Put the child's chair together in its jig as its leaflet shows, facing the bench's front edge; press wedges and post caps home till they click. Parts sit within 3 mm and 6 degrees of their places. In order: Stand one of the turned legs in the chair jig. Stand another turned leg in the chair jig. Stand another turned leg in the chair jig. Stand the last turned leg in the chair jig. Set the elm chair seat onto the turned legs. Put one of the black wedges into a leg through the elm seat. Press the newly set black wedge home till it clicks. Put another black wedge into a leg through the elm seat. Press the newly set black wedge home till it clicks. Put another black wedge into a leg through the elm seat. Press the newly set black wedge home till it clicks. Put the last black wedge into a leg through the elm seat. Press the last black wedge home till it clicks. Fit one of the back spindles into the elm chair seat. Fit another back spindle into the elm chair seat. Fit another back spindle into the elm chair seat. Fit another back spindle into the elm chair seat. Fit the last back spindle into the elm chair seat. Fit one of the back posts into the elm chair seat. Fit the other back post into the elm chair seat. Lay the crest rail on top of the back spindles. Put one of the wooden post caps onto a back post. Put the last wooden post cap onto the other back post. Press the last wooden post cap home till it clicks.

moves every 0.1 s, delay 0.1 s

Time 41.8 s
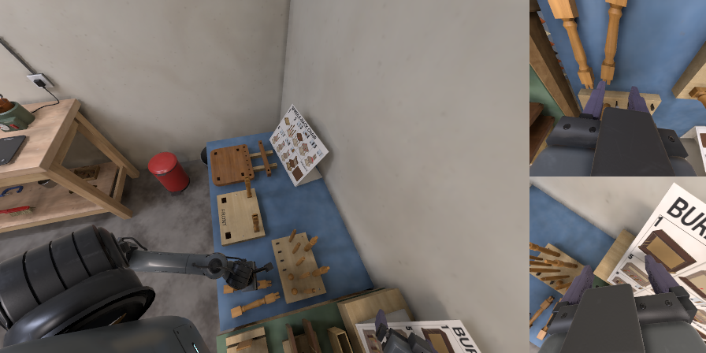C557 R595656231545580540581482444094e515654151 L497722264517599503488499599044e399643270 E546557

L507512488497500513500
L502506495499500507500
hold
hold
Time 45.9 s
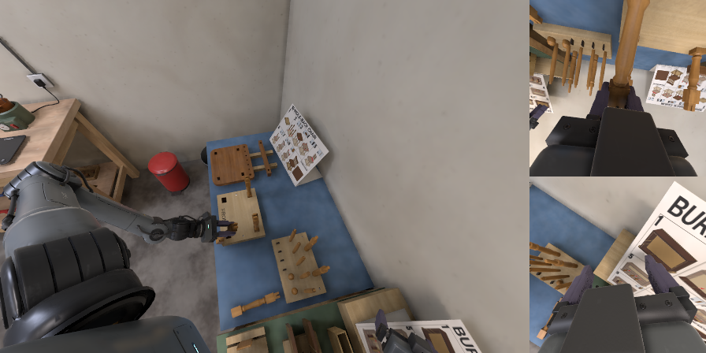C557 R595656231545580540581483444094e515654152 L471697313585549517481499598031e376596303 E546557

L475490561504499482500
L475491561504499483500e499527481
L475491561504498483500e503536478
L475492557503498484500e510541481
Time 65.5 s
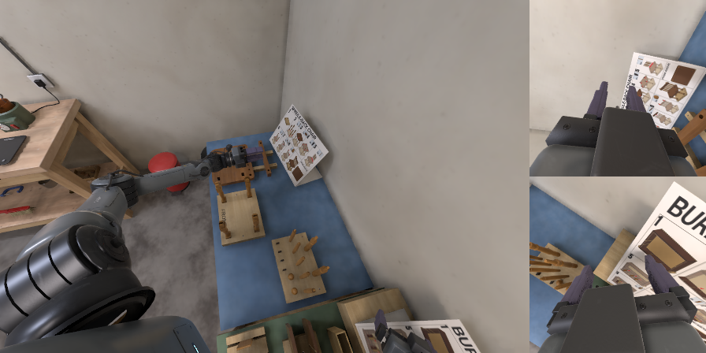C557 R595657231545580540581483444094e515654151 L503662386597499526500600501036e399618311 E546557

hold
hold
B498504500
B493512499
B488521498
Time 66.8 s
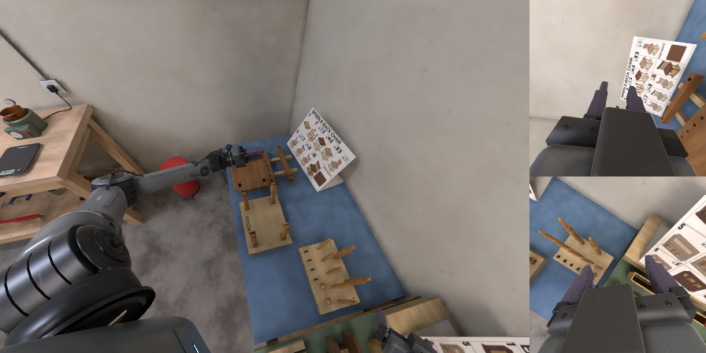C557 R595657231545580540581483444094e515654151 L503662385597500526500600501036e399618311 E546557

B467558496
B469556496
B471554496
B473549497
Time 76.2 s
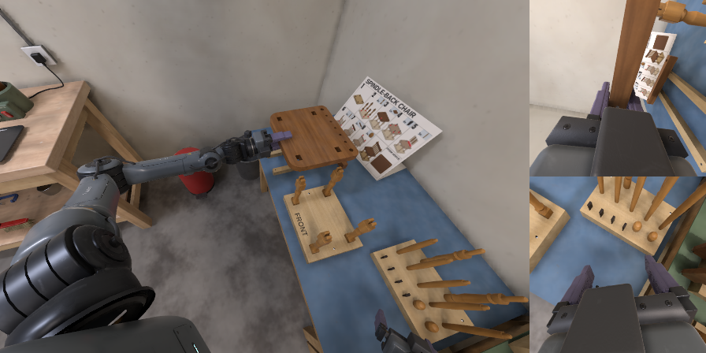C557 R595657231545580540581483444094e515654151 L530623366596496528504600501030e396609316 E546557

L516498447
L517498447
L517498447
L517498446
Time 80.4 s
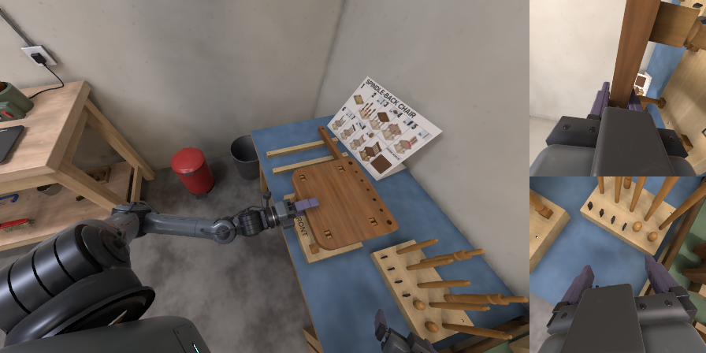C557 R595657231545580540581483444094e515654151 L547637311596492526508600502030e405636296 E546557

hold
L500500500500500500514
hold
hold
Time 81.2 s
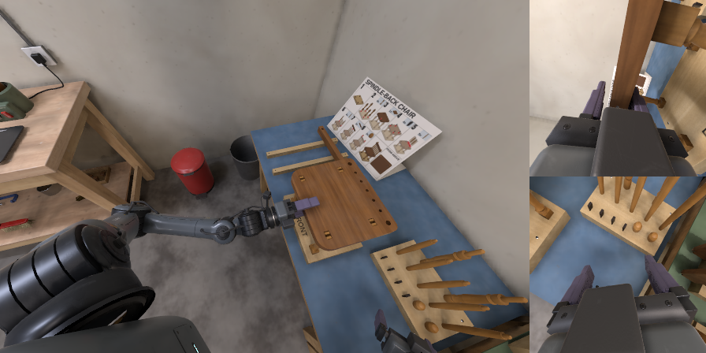C557 R595657231545580540581483444094e515654151 L547637311596492526508600502044e405636296 E546557

hold
hold
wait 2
L500501500
L500502500
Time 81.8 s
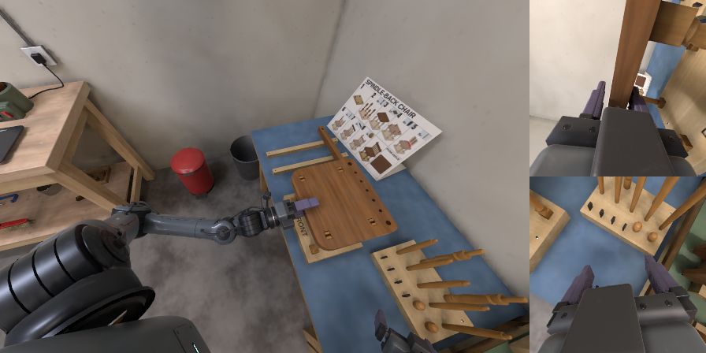C557 R595657231545580540581483444094e515654151 L547638311596491526508600502044e405636296 E546557

hold
hold
hold
L490500497
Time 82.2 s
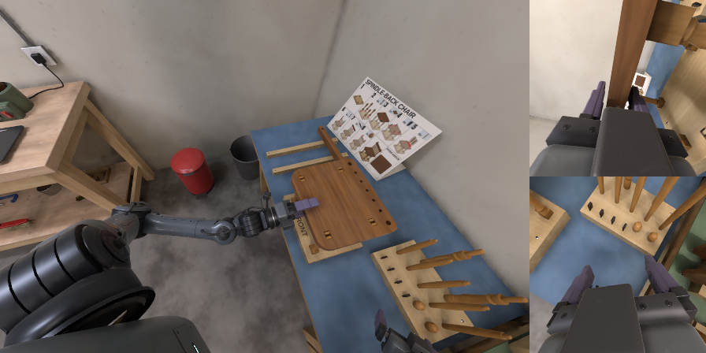C557 R595657231545580540581483444094e515654151 L547638311596492526508600502044e405636296 E546557

L479501494
L470502492
L466501491
L465497490
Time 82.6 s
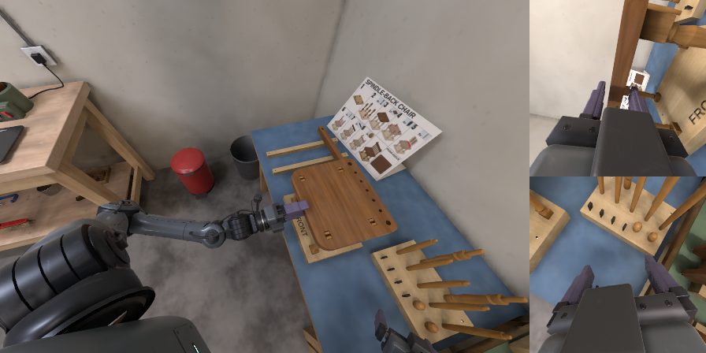C557 R595657231545580540581483444094e515654151 L537639308596492526508600502044e398632295 E546557

L466493490
L474492493
L483494496
L493497498
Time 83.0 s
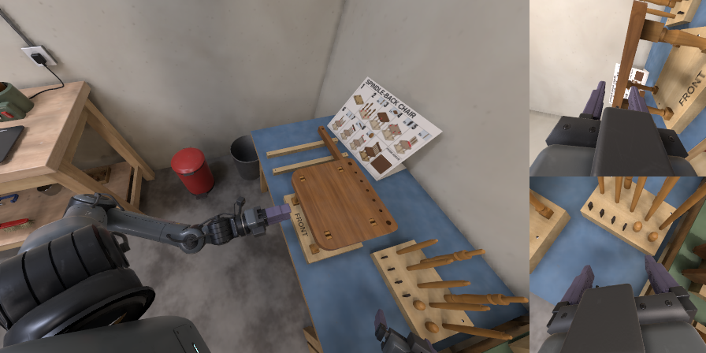C557 R595657231545580540581483444094e515654151 L524636304596492526508600502044e386621296 E546557

L499499499
hold
hold
hold
R500497500 L500498500
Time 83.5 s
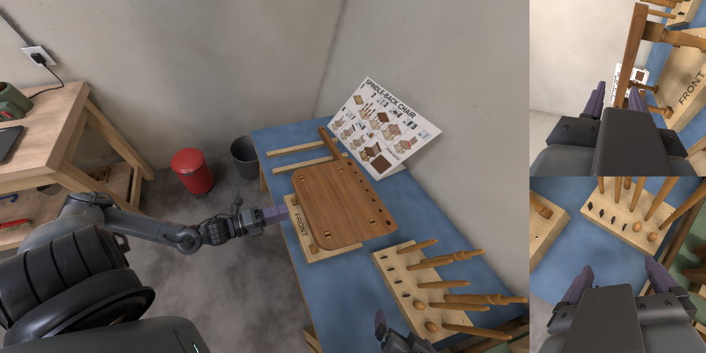C557 R595657231545580540581483444094e515654151 L523636304596492526508600502044e385619296 E546557

R500493500e500494500 L500493500e501492502
R500488500e500487499 L500488500e501486502
R500484500e500482498 L500484500e501482500
R500481500e500480500 L500480500e500480500
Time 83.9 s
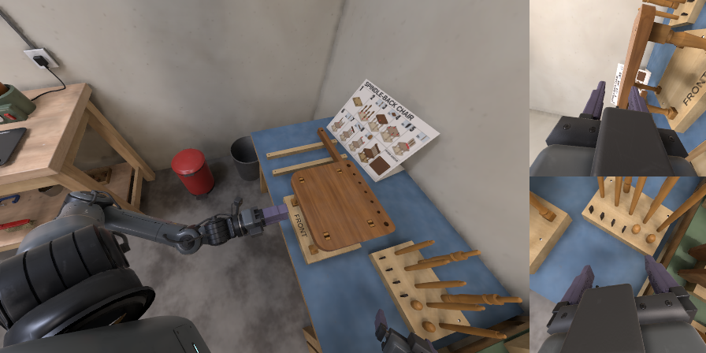C557 R595656231545580540581483444094e515655151 L523635304596492526508600502044e385619297 E546557

R500476500e499480503 L500476500e500478501
R500473500e499480506 L500474500e499477502
R500477500e500480503 L500476501e500478501
R500480500e501480499 L500480500e500480500
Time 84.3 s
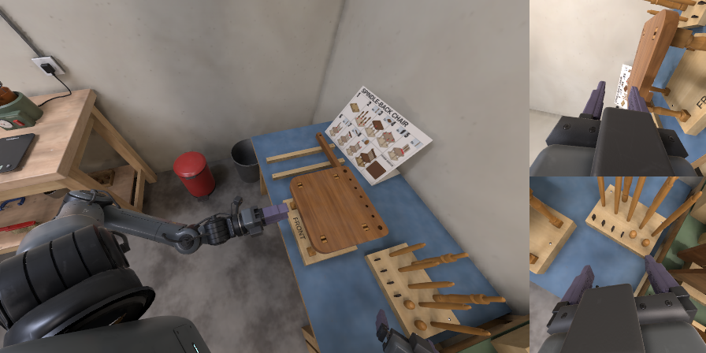C557 R595655231545580540581483444094e515655153 L523634304596491526508600502044e385619297 E546557

R500480499e500480499 L500481499e500480500
R500479500e500480501 L500479500e500480500
R500481500e500480500 L500480501e500480500
R501482500e500480499 L500482500e500481500
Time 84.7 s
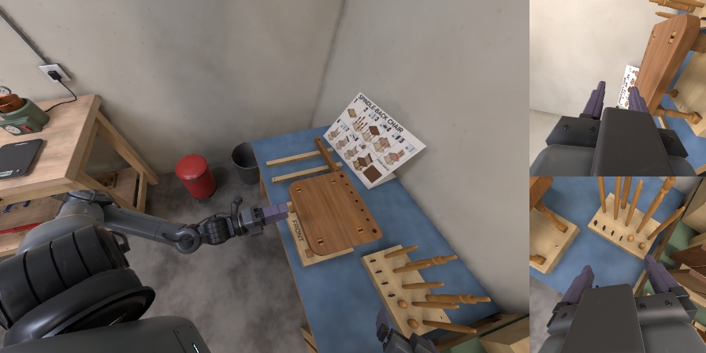C557 R595655231545580540581483444094e515655153 L523634304596492526508600502044e385619297 E546557

R500480500e500480500 L500481499e500480500
R500480500e500480499 L500480500e500480499
R500480500e500480500 L500479501e500480500
R500481500e500480500 L500481500e500480500
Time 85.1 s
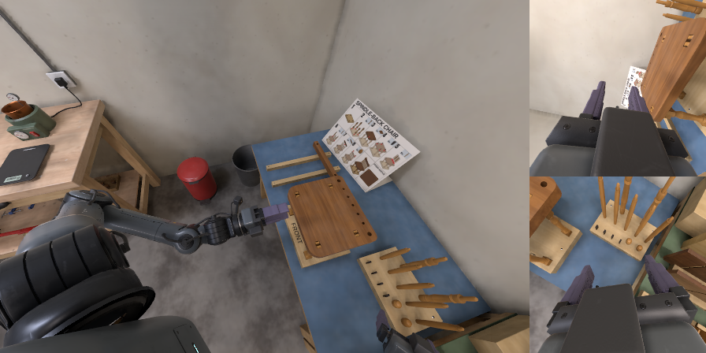C557 R595655231545580540581483444094e515655153 L523634304596492526508600502044e385619297 E546557

R500480500e500480500 L500480500e500480500
R500481500e500480499 L500481500e500480500
R500481500e500480499 L500481500e500480500
R500480500e500480499 L500480500e500480500
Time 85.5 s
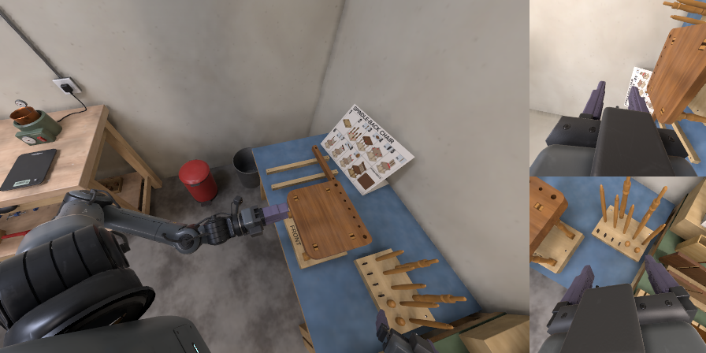C557 R595655231545580540581483444094e515655153 L523634304596492526508600502044e385619297 E546557

R500479500e500480500 L500479500e500480500
R500479500e500480501 L500480500e500480500
R500480500e500480500 L500481500e500480500
R500480500e500480500 L500480500e500480500
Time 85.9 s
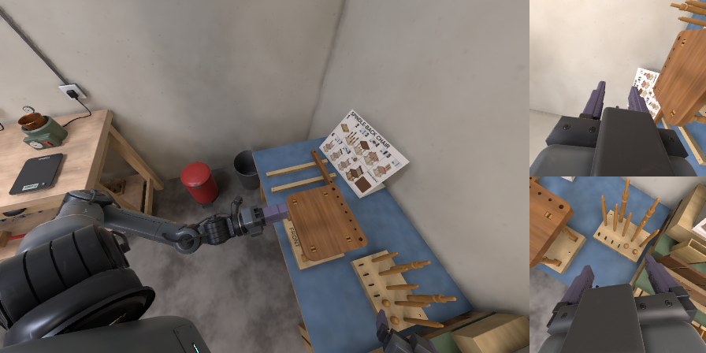C557 R595655231545580540581483444094e515655153 L523634304596492526508600502044e385619297 E546557

R500481500e500480499 L500480500e500481499
R500483500e500480497 L500483500e500481499
R500487500e501479494 L500487500e501483498
R500491500e501485495 L500491500e501488498
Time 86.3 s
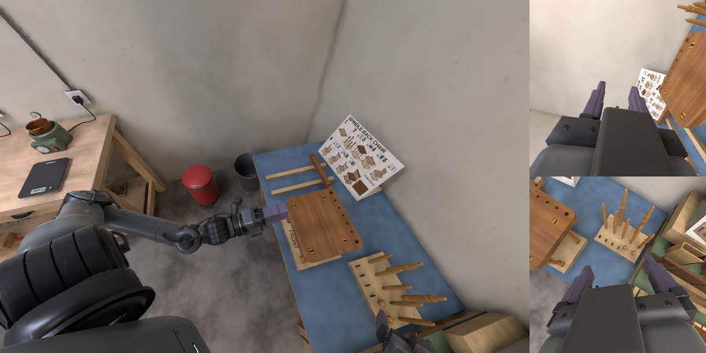C557 R595656231545580540581483444094e515655152 L523635304596492526508600502044e385619297 E546557

Re500494499 L500495500
R500499500
L500499500
hold
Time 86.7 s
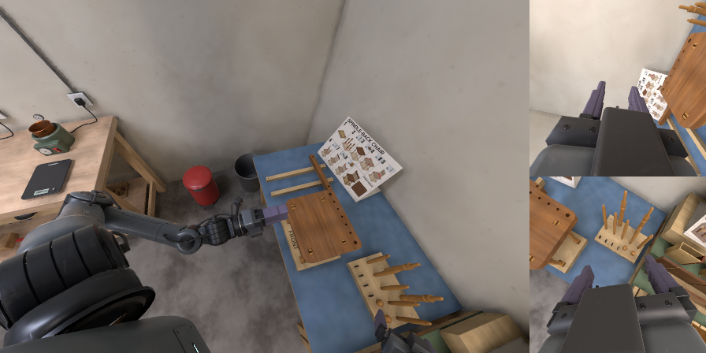C557 R595657231545580540581483444094e515654151 L523636304596492526508600502044e385619297 E546557

hold
B500498499
B502492494
B504482485
B505471476
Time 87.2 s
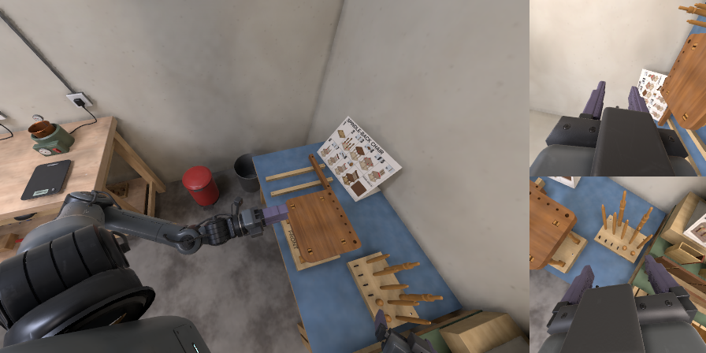C557 R594657232545580540581483444094e515654151 L523636304596492526508600502044e385619296 E546557

B506461468
B507453461
B508447455
B509441451
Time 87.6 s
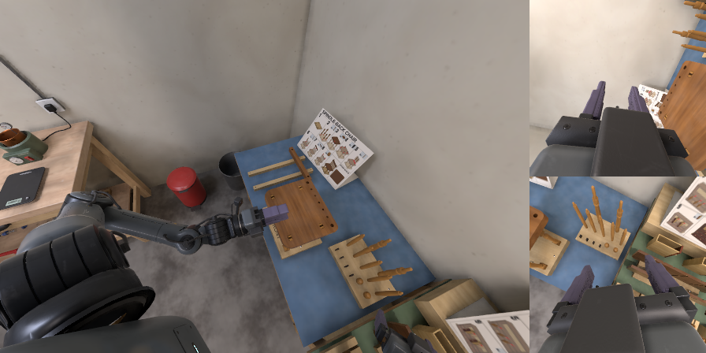C557 R595657231545580540581483444094e515654151 L523636304596492526508600502044e385619296 E546557

B510437448
B510435446
B509435446
B509437447
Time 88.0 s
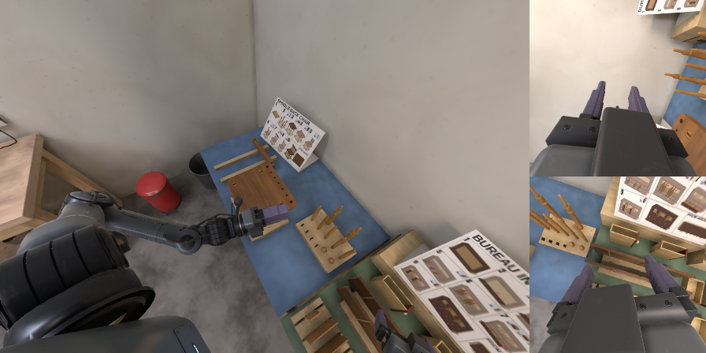C557 R595657231545580540581483444094e515654151 L523636304596491526508600502044e385619296 E546557

B509441450
B508446454
B507452460
B507460466
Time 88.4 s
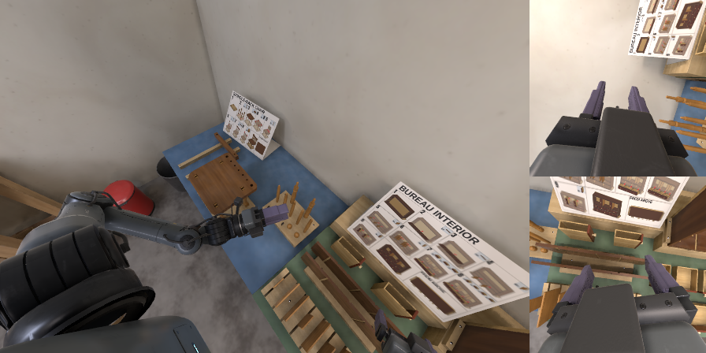C557 R595657231545580540581483444094e514654152 L523636304596491526508600502044e385619296 E546557

B506469474
B504479482
B502490491
hold
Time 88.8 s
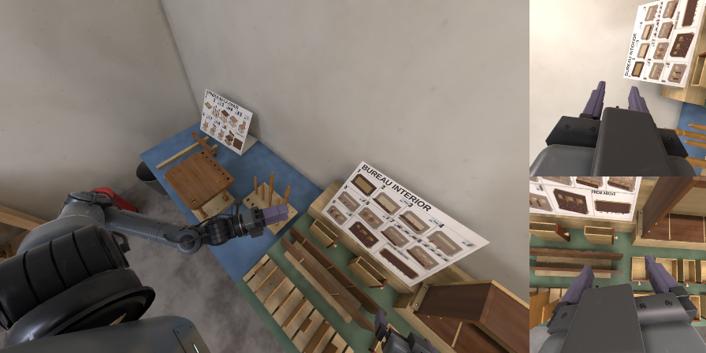C557 R595657231545580540581483444094e514654152 L523636304596491526508600502044e385619297 E546557

hold
hold
hold
hold
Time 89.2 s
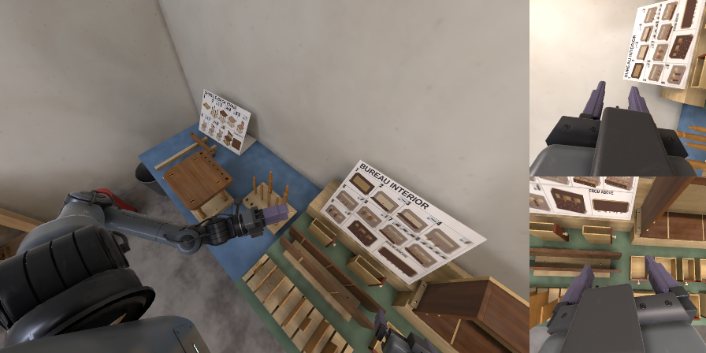C557 R595657231545580540581483444094e515654151 L523636304596492526508600502044e385619297 E546557

hold
hold
hold
L502501499499501500500
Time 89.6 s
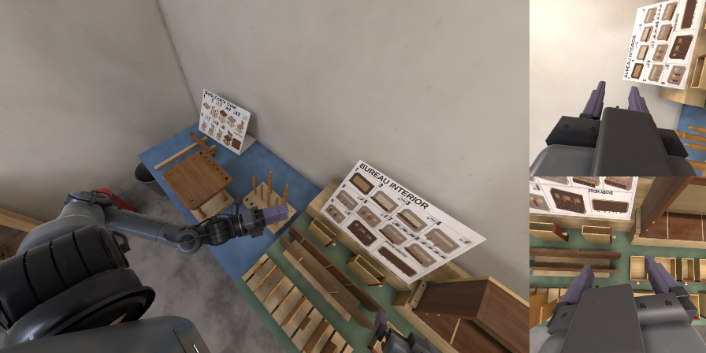C557 R595657231545580540581483444094e515654151 L523636304596492526508600502044e385619297 E546557

L504504497496503500500
L506506494494504501500
L509509492492506501500e506500507
L511512491490507502500e508500510
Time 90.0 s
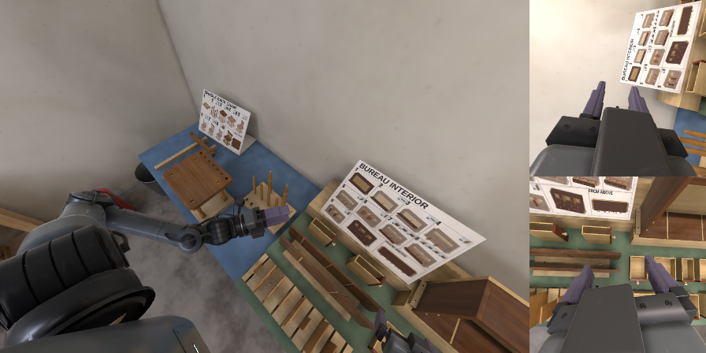C557 R595657231545580540581483444094e515654151 L525637302597493523508600497044e386619297 E546557

L512514489488509503500e509499511
L512516488485510504500e509499512
L512519488483510506500e511498514
L512523487482510508500e512498515
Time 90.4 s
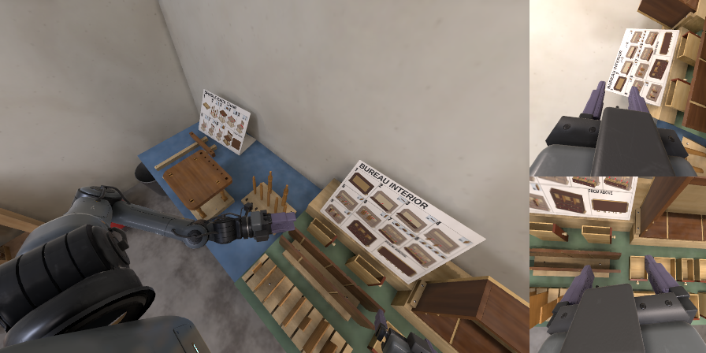C557 R595657231545580540581483444094e515654151 L530643298599500511502597478044e390619302 E546557

L511525488481510510500e513497515
L509528490480509512500e514495517
L506530493479508514500e515493518
L503532496478506517500e515492518
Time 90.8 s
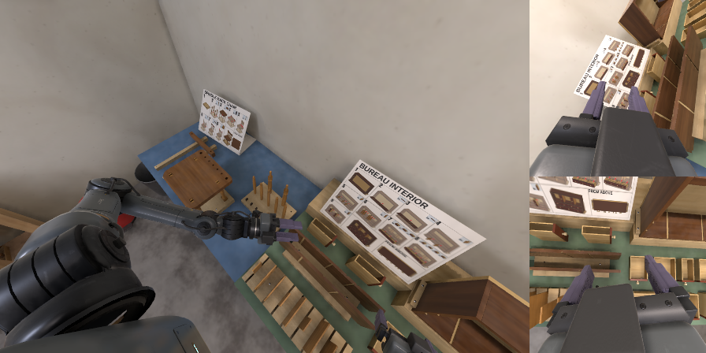C557 R595657231545580540581483444094e515654151 L535654293599515494484586451044e395618308 E546557

L500534501478504519500e515491518
L496534506479501521500e515489519
L492534511480498523500e515487519
L488534517481495525500e514486518
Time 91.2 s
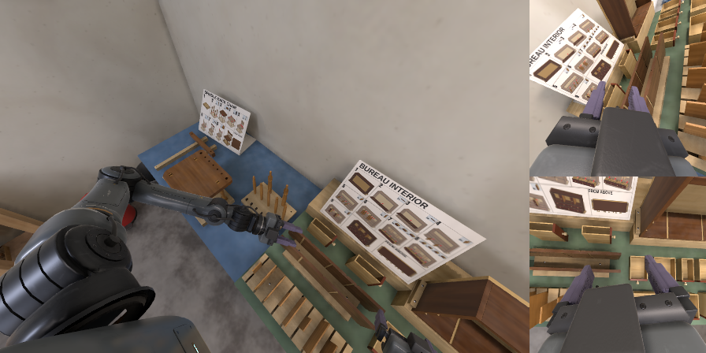C557 R595657231545580540581482444094e515654151 L535669293591537480461558428044e402615316 E546557

L484532523482491526500e514485516
L481529529483488527500e513484516
L477525534485485527500e512483515
L474521538487482526500e511482514
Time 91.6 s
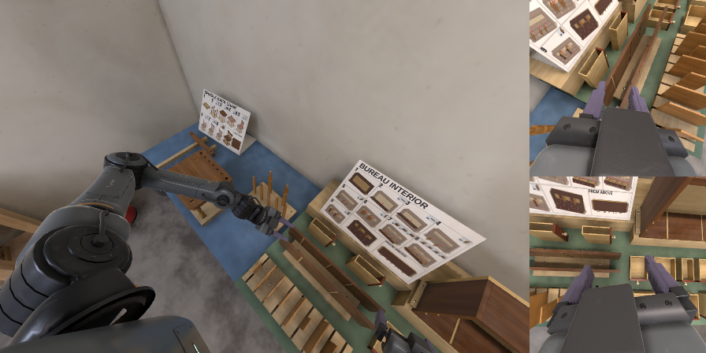C557 R595657231545580540581483444094e515654151 L528683302574563476456518412044e408608323 E546557

L472517541489480525500e510481513
L470513543492478524500e509482511
L469507544494476523500e507482510
L468503544495475521500e506482509
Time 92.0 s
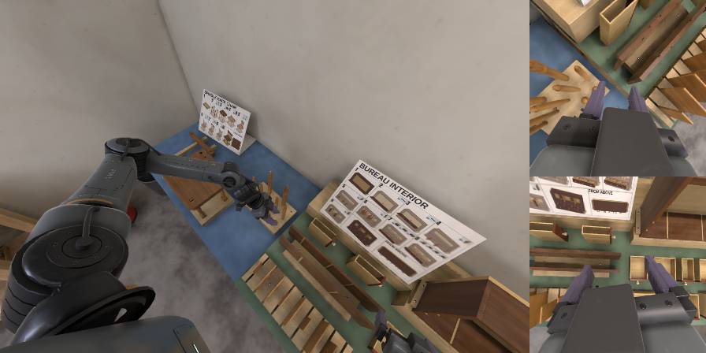C557 R595657231545580540581483444094e515654151 L516691320552584483484490402044e412600329 E546557

L467499543497475519500e505484507
L468495540498475517500e504484506
L470493536499476515500e505485506
L472491533500477513500e504486505
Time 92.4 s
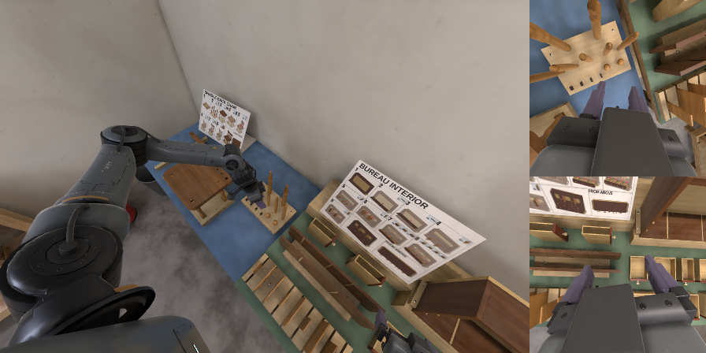C557 R595657231545580540581483444094e515654151 L501691339531595494526486404044e414592332 E546557

L474490529501479511500e501488503
L476490525502482509500e502489503
L479491521502485508500e501492502
L483492517501487506500e502493502
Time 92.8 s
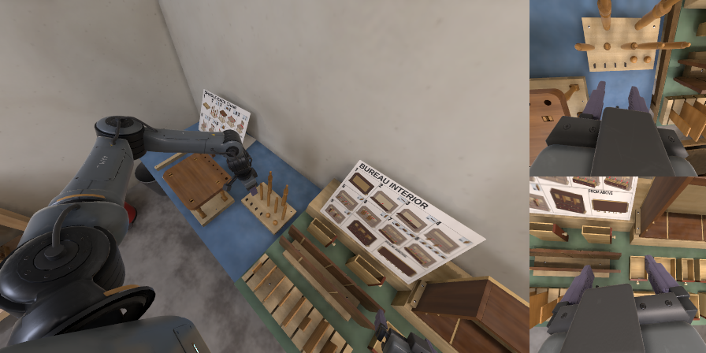C557 R595657231545580540581483444094e515654151 L489686352515599502557494418044e414587334 E546557

L487494512501490504500
L492495509501493503500
L495497504
L499499501500499501500
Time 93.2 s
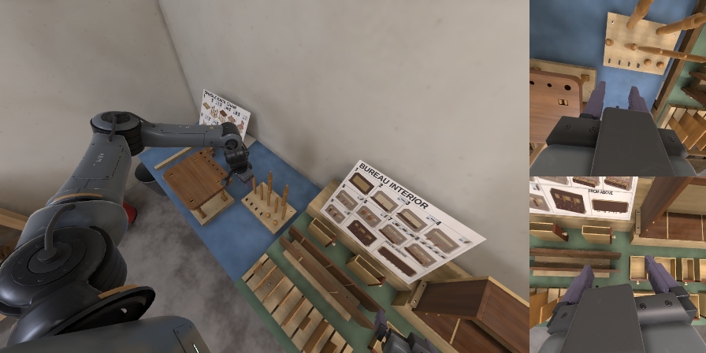C557 R595657231545580540581483444094e515654151 L483683358507600506569499428044e414584334 E546557

L500500500
hold
hold
L499513502500500500475
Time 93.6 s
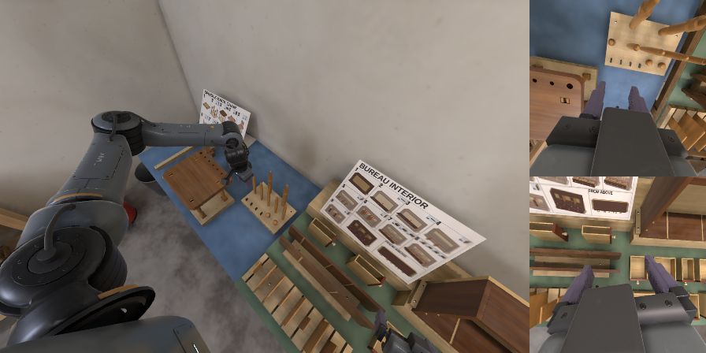C557 R595657231545580540581483444094e515654151 L483683359506600506570500429044e415584334 E546557

L498528504
L497543505
L497554506
L497559507e520524499
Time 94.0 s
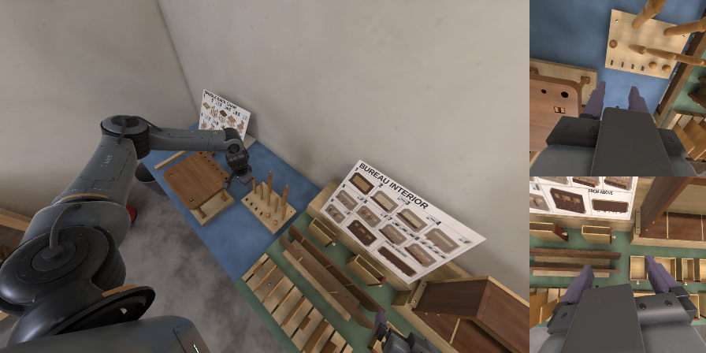C557 R595657231545580540581483444094e515654151 L482694360506600505570500429044e418589334 E546557

L496560508e523526497
L496557508e524529495
L497553506e524530492
L498540505e519524492
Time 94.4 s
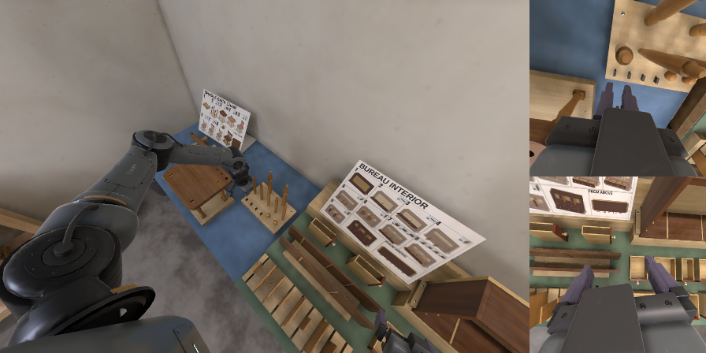C557 R595657231545580540581483444094e515654151 L480720364506600505570500429019e428601333 E546557

L499526504e513516493
L499512503e506507497
hold
L500500500
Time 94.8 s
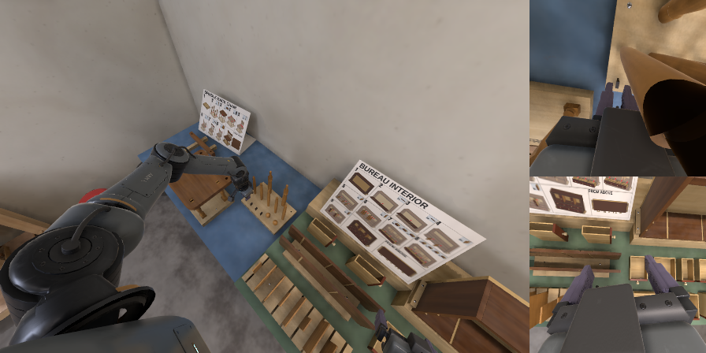C557 R595657231545580540581483444094e515654152 L480733365506600506570500429019e435609330 E546557

hold
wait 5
L499500500
hold
hold
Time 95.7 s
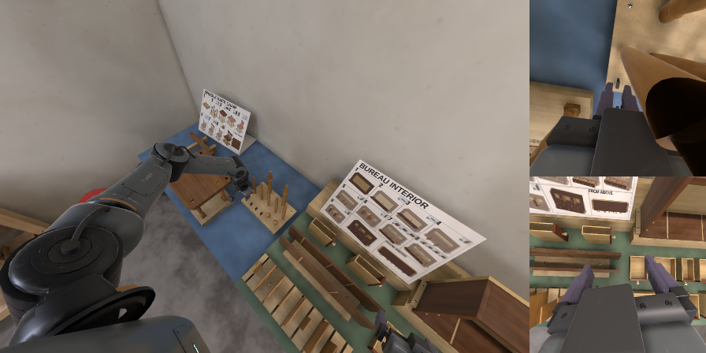C557 R595656231545580540581483444094e515654152 L480733365506600506570500429019e435608331 E546557

hold
L500510500
L499519500
L500521498
L500516499
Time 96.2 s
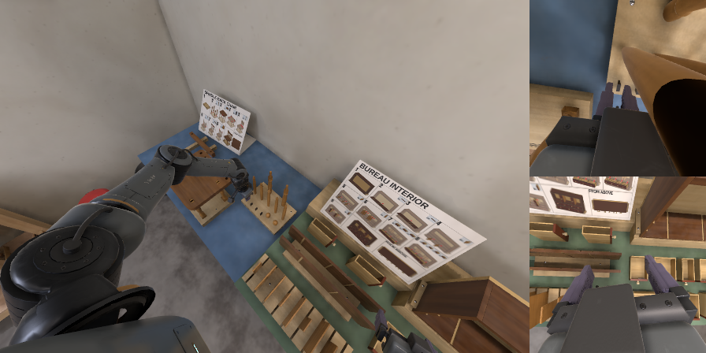C557 R595656231545580540581483444094e515654152 L479737365506600506570500429019e437612329 E546557

L499509500
L500503500
hold
hold
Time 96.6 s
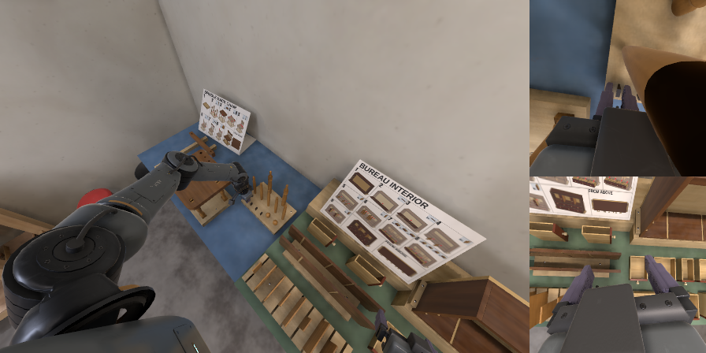C557 R595656231545580540581483444094e515654152 L479742365506600506570500429019e440615327 E546557

hold
hold
L500500500501500500488
L501500500
hold
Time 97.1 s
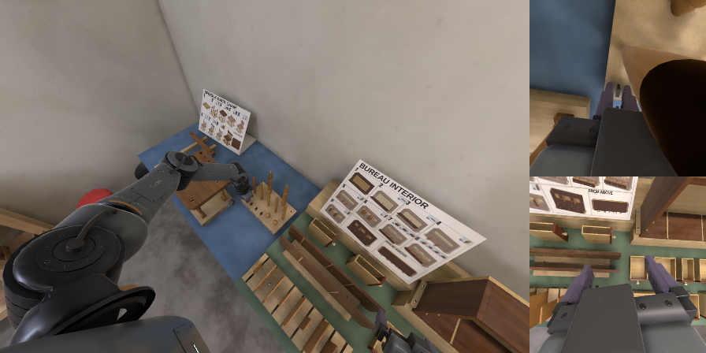C557 R595656231545580540581483444094e515654152 L479741365506600506570500429019e440615327 E546557

hold
hold
hold
hold
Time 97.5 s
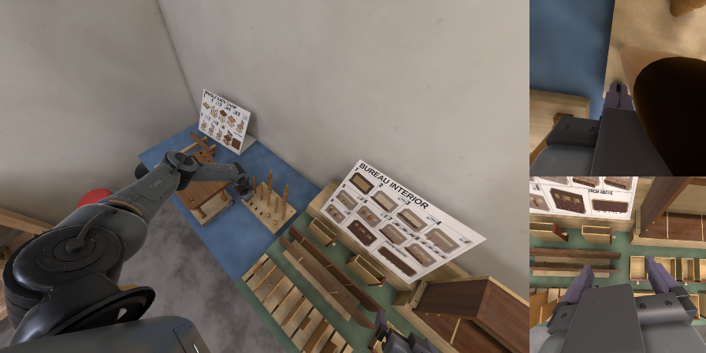C557 R595656231545580540581483444094e515654152 L480742365506600507570500429006e440615327 E546557

L500487500500500500497
L501471498
L503456494
L504448488500500499507e469465512
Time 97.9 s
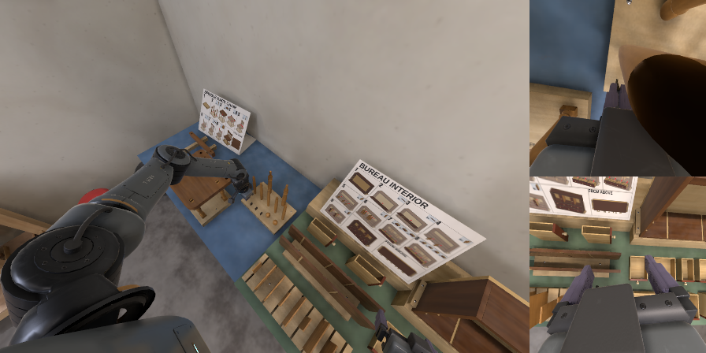C557 R595656231545580540581483444094e515654152 L480733364506600507570501429005e435611330 E546557

L502443488501500497500e465462509
L496440490503501496500
L491439493505500495500
L488441496505500495500
